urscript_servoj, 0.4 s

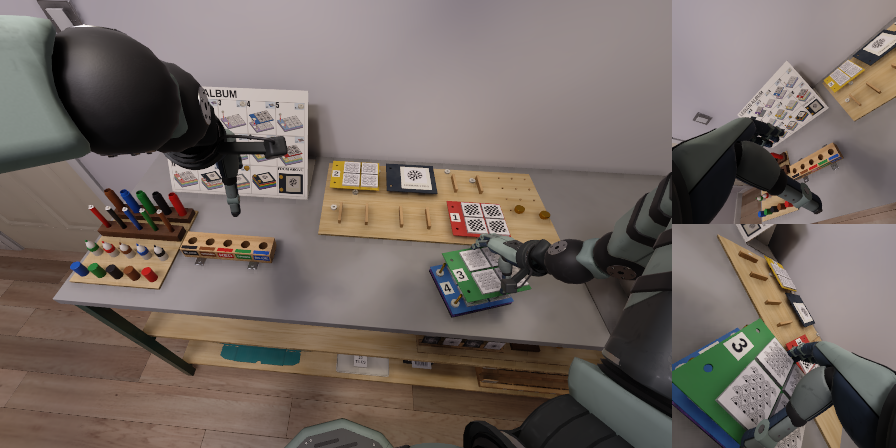R joints 141 33 -40 122 -34 16 -52, 397 -422 879, 1 -1 -100, 100 1 1, 81, tips 14 -20 98, 17 95 101, 3 97 101, -13 110 92. L joints 158 13 53 109 53 -19 3, 476 59 1153, 0 0 -100, -100 0 0, 81, tips 13 10 103, 18 -89 104, 3 -89 105, -11 -90 102. Torso joints 729. Base. Camera 128 -19 1457, 62 -13 -77, -21 -98 0
servoj([2.4596, 0.5746, -0.7007, 2.1305, -0.5888, 0.2771, -0.9068]) # right
rq_move(0) # right
set_thumb([0.014, -0.020, 0.098]) # right
set_index([0.017, 0.095, 0.101]) # right
set_middle([0.003, 0.097, 0.101]) # right
set_ring([-0.013, 0.110, 0.092]) # right
servoj([2.7533, 0.2242, 0.9275, 1.9107, 0.9282, -0.3342, 0.0529]) # left
rq_move(0) # left
set_thumb([0.013, 0.010, 0.103]) # left
set_index([0.018, -0.089, 0.104]) # left
set_middle([0.003, -0.089, 0.105]) # left
set_ring([-0.011, -0.090, 0.102]) # left
set_torso([0.729])
set_base([0.000, 0.000, 0.0000])

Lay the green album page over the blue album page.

servoj([2.4495, 0.5712, -0.6754, 2.1687, -0.5902, 0.3291, -0.9243]) # right
set_thumb([0.014, -0.011, 0.101]) # right
set_index([0.017, 0.090, 0.103]) # right
set_middle([0.003, 0.092, 0.102]) # right
set_ring([-0.012, 0.110, 0.092]) # right
servoj([2.7533, 0.2230, 0.9279, 1.9101, 0.9283, -0.3344, 0.0535]) # left
set_base([0.000, 0.000, 0.0003])
